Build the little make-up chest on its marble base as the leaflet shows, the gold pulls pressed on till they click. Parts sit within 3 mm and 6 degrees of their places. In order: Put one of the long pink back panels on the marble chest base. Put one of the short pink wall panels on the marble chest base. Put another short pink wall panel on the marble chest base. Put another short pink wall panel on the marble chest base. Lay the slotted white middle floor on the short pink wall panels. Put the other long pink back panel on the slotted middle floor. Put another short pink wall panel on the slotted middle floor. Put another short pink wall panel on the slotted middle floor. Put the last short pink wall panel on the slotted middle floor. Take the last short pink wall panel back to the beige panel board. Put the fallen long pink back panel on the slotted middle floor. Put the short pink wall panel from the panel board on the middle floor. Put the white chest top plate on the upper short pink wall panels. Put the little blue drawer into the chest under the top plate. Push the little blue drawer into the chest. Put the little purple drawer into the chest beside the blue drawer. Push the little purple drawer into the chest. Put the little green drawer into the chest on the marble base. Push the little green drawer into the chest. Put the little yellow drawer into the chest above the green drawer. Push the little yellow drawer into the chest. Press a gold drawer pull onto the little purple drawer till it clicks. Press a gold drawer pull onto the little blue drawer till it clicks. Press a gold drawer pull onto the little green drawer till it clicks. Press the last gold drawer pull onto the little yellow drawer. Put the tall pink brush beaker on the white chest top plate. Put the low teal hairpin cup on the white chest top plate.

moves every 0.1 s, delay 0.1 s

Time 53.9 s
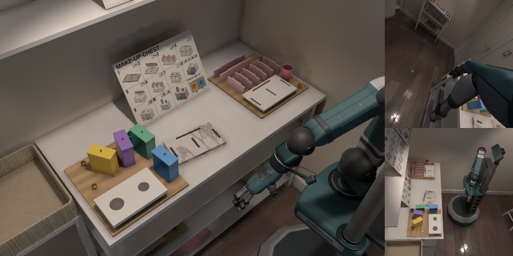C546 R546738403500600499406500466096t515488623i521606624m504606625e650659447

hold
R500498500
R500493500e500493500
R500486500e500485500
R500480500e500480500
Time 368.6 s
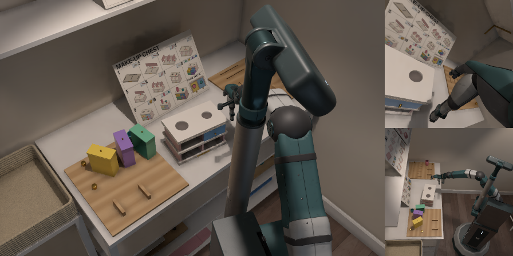C546 R529745515496598518484482597096t515488623i521606624m504606625e552656402

R500499500 B472499565
R500499500 B470498569
R499500499500499499500 B470498570
B472499564
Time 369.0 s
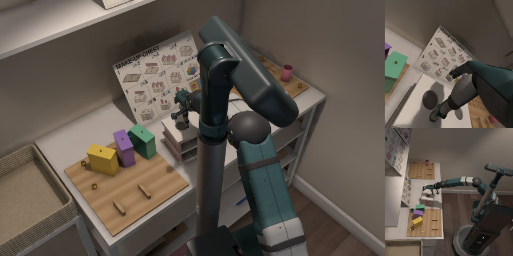C546 R481745503493598517465482592096t515488623i521606624m504606625e526656397

B475499556
B480499548
B485499535
R502500500 B492500519
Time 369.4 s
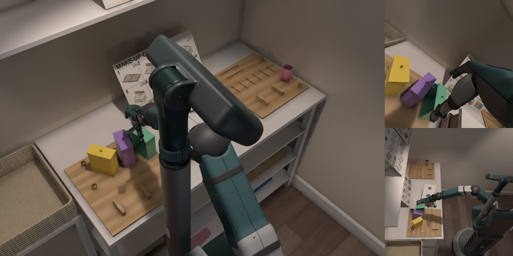C546 R442745484491598515449482584096t515488623i521606624m504606625e505657388

R503499501
R502499501500501501500
R500500500
R499500499500500500500
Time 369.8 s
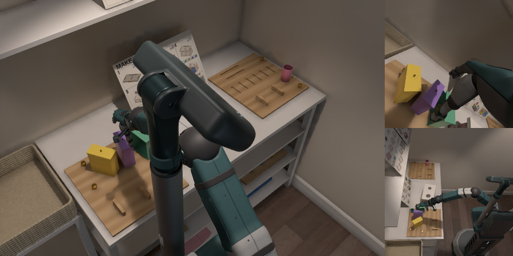C546 R436745480490598515446482582096t515488623i521606624m504606625e502656386

hold
hold
hold
hold
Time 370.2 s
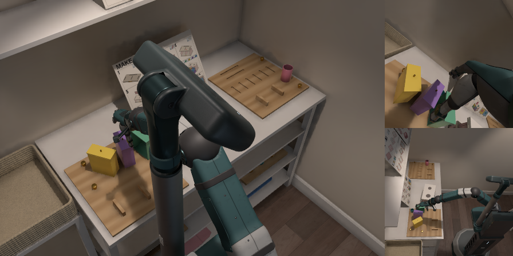C546 R436745480490598515446482583096t515488623i521606624m504606625e502656386

R498503502499500499500
R496507506497500498500
R492513511494500497500
R489517515493500496500
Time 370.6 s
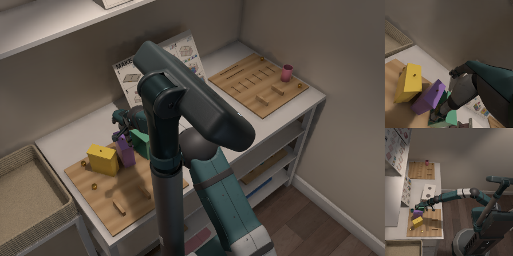C546 R434748482492599512446486583096t515488623i521606624m504606625e501659387

R489517514493500495500
R490515512494500496500
R493510508496500498500
R497506505498500499500
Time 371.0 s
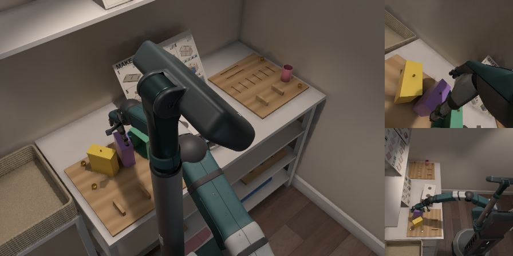C546 R430755487499600501446498584096t515488623i521606624m504606625e496673394

R499502502499500499500
hold
hold
hold
Rt500493497i501504498m500504499
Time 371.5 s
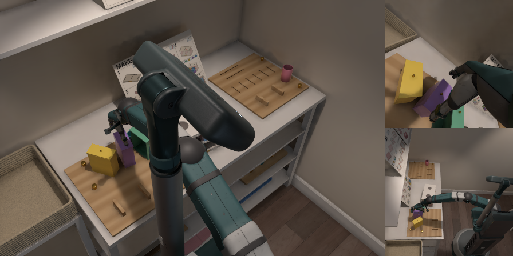C546 R429756488500600499445500584096t515488623i521606624m504606625e495677396

hold
Rm500504500
Rt500498500i500503499
Rt502500501
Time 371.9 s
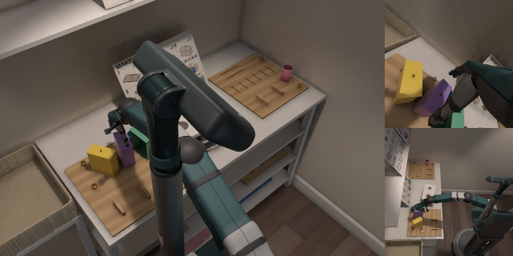C546 R429756488500600500445500584096t515481620i522606624m504611624e495677396

Rt502499500m500501500
Rt500499500i500504499
Ri500504498
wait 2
R500507500
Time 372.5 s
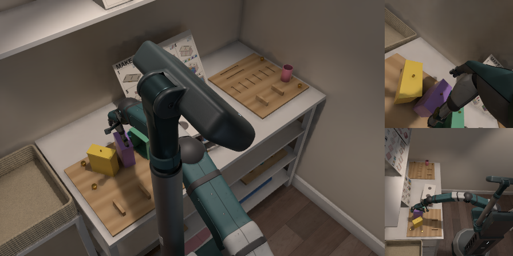C546 R429756488500600500445500584096t516480620i522610623m504612625e495677396

R500515500
R501522500
R501525500
R500520500
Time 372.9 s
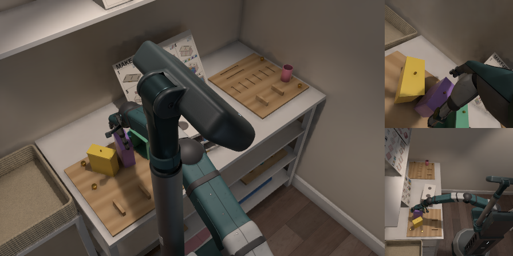C546 R430762488500600500445500584096t516480620i521609623m504612625e494679397

R500514499
R500507499
Ri501503499
hold
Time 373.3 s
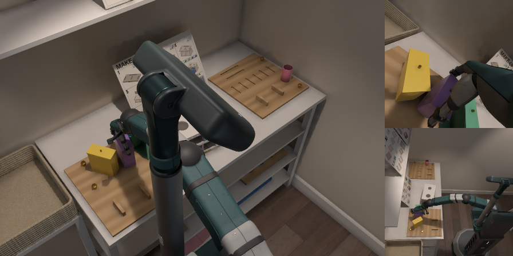C546 R429768488500600500445500584096t516480620i521610623m504612625e494683398

Ri501503499
Rt499507503i500503499m500494501
Rt497508502i500501499m500492501
Rt496514504m499492502
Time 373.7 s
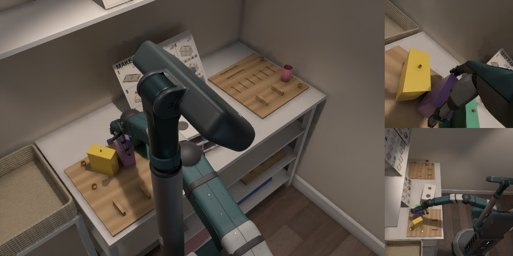C546 R429768488500600500445500584096t516481621i522613621m504611625e493683398

Rt496515503m499492501
Rt496514503i500503499m499492501
Rt497514503m500492501
Rt500513502i499503498
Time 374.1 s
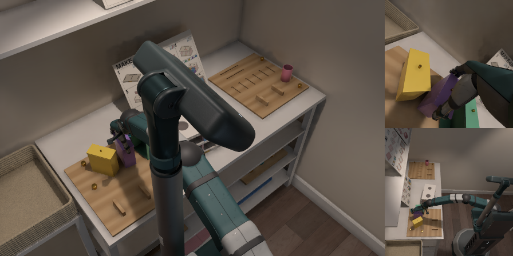C546 R429768488500600500445500584096t511492624i522612622m503602626e493683398

Rt501514502i499503498
R500500500501500500500m500493500
Rt501512502i500503498
hold
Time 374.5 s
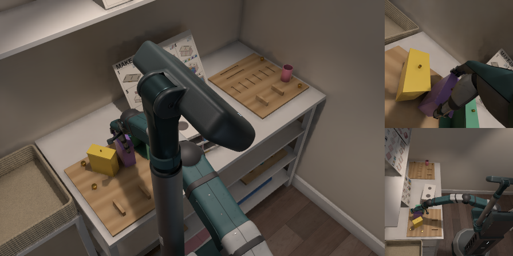C546 R429768488500600500445500584096t511495624i521614621m503604626e494683398

hold
R500495500
R500490500
R501487500
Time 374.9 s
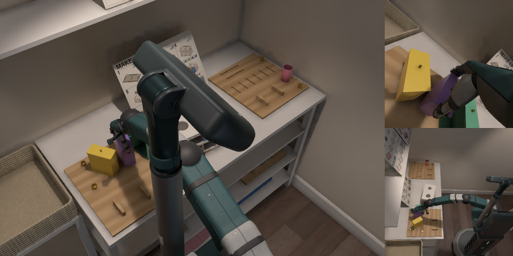C546 R429767488500600500445500584096t512495624i521614620m503604626e494682397

R501488500
R500493500500500500500
hold
hold
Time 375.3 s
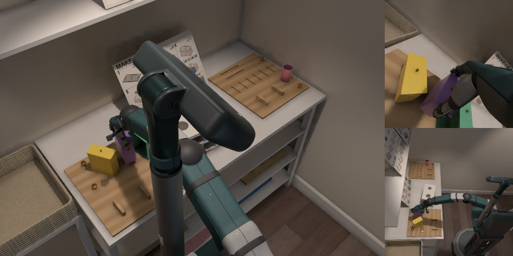C546 R430763488500600500445500584096t512495624i521614620m503604626e494680397

hold
R504499493
R508499486
R513499478499501501500
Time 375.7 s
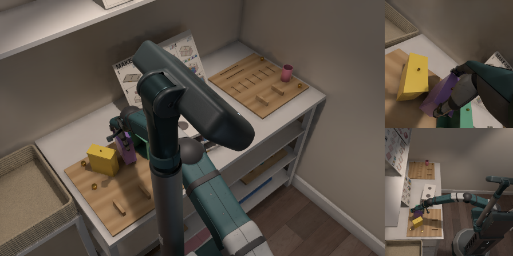C546 R430763486500600500445500584096t512495624i521614620m503604626e494678396

R516500472
R520500472499502500500
R523499474498502500500
R526500476498503500500
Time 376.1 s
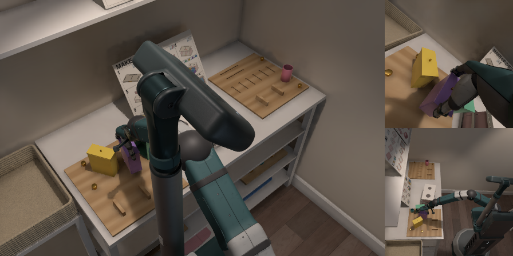C546 R438763475498600499447500585096t512495624i521614620m503604626e498665391

R529501479499504501500
R531501483499505501500
R532501485498505500500
R531501487498504500500
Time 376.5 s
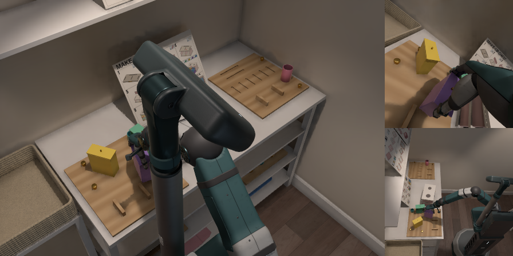C546 R451764466497600498453500588096t512495624i521614620m503604626e504655386

R527501489499504500500
R518505493499503500500
R509509496
R504510499
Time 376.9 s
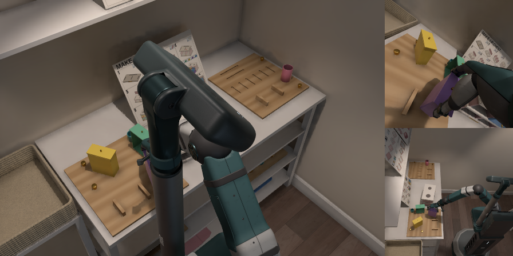C546 R461766462496600497458501591096t512495624i521614620m503604626e508651384

R502507500
R501503500
hold
R500501500
hold
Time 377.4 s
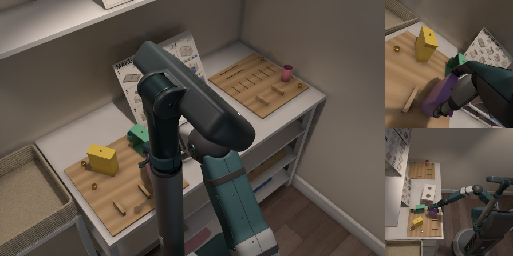C546 R461768462497600497458501591096t512495624i521615620m503604626e508652385

Rt503496500i501503499m500507499
Rt505491498i502503498
Rt504488496i503503498m500508498
Rt502486495i501501500m500506499
Rt500492497i499497501m501504499
